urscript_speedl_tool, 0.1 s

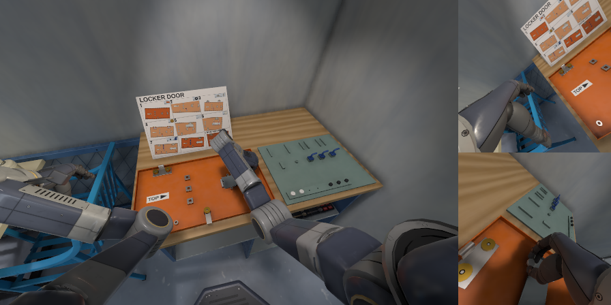R 82 637 494, 0 100 0, 97 0 26, 12, tips 15 32 124, 24 60 125, 6 58 124, -10 43 55, -22 42 51. L -423 444 260, 0 100 0, 19 0 -98, 96, tips 15 12 123, 21 -106 124, 4 -106 125, -13 -107 122, -28 -104 102. Base. Camera 667, 0 73 68, 100 0 0

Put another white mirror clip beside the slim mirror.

speedl(in_tool([0.001, -0.007, -0.063, 0.00, 0.00, 0.00]), a=5) # right
rq_move(208) # right
set_thumb([-0.001, -0.016, 0.003]) # right
set_index([0.001, 0.014, 0.002]) # right
set_middle([0.000, 0.023, 0.002]) # right
set_ring([0.000, 0.000, 0.000]) # right
set_little([0.000, 0.000, 0.000]) # right
speedl(in_tool([0.000, 0.000, 0.000, 0.00, 0.00, 0.00]), a=5) # left
rq_move(0) # left
set_thumb([0.000, 0.000, 0.000]) # left
set_index([0.000, 0.000, 0.000]) # left
set_middle([0.000, 0.000, 0.000]) # left
set_ring([0.000, 0.000, 0.000]) # left
set_little([0.000, 0.000, 0.000]) # left
set_base([0.000, 0.000, 0.00])
